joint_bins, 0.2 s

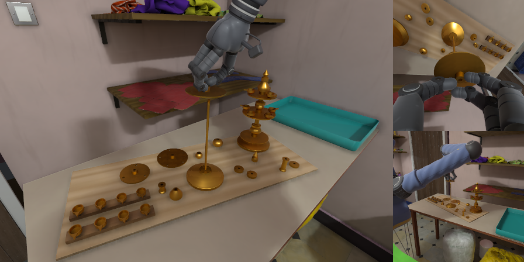R joints 130 48 -104 124 -72 11 69, 701 -169 329, 39 19 -90, -21 97 12, 1, tips 0 -15 161, 15 20 163, -15 -3 156. Torso joints 571. Camera 282 136 478, 73 -48 -49, -55 -84 2

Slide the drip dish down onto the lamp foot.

127 131 128 131 128 126 127 0 128 128 128 128 128 128 128 128 128 128
